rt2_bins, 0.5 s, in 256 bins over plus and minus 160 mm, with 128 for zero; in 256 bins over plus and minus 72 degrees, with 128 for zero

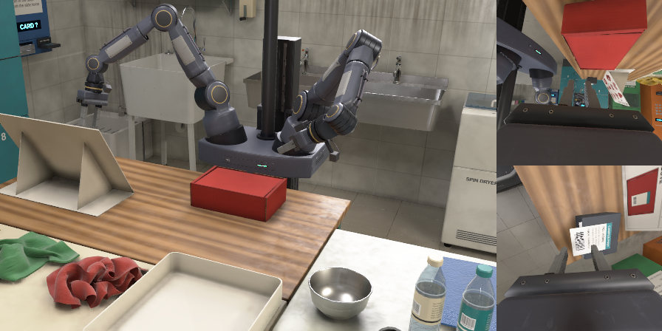R 308 -601 141, 26 -6 -96, 93 -24 27, 45. L 419 224 199, -20 -80 -57, 97 -24 0, 20. Base. Camera 1903 727 751, -86 -36 -36, -39 92 2

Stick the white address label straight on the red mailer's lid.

0 126 124 121 128 128 127 150 128 128 129 127 127 127 202 128 128 128
